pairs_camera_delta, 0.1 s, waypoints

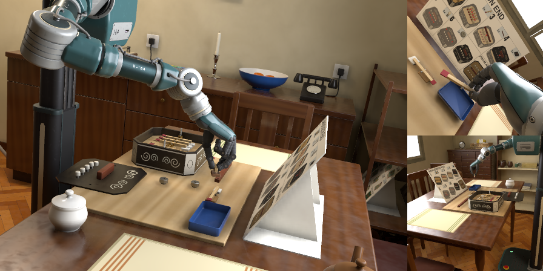R 31 73 1180, -12 97 21, 99 11 10, 3, tips 15 39 124, 24 56 125, 6 57 125, -10 43 56, -22 42 51. Base. Camera 1321, 13 -95 -28

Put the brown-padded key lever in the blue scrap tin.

position x=-12 y=+36 z=-30 rotation rx=-2.9 ry=+13.6 rz=+4.3 grip=-3 thumb thumb_x=+2 thumb_y=+18 thumb_z=-8 index index_x=-2 index_y=-10 index_z=-4 middle middle_x=-1 middle_y=-9 middle_z=-4 ring ring_x=+0 ring_y=+0 ring_z=+0 little little_x=+1 little_y=-1 little_z=+0 | base forward=+0 left=+0 turn_left=+0.0
